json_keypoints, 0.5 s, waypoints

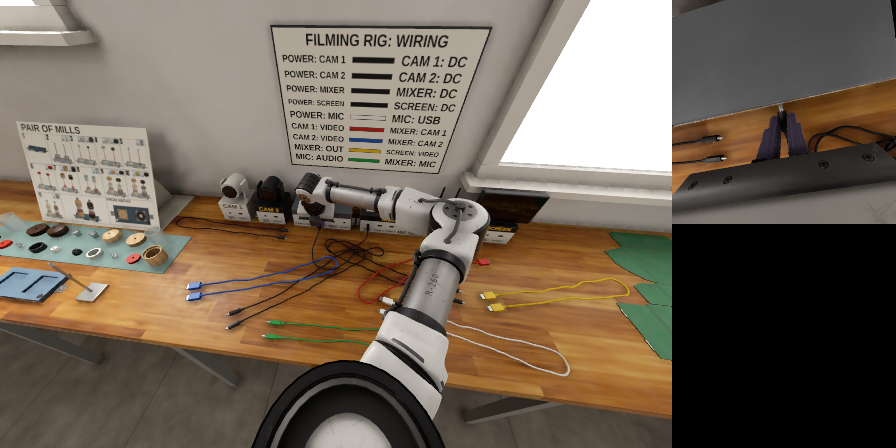R 814 134 899, 34 -1 -94, 0 -100 1, 11. Base. Camera 251 10 1461, 71 8 -70, 12 -99 0
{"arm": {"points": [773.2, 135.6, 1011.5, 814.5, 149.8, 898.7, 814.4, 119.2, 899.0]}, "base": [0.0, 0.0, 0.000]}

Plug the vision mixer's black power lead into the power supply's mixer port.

{"arm": {"points": [789.1, 135.2, 1011.9, 830.6, 144.1, 899.2, 830.5, 124.1, 899.4]}, "base": [-0.3, -0.1, 0.000]}
